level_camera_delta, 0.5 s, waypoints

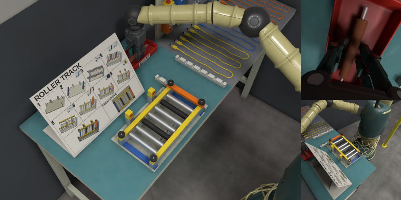R -67 1135 1074, 0 100 0, 79 0 -61, 36. Base. Camera 1151, 0 82 58, 100 0 0

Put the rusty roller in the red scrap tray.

R510436494500500500509 B500500500
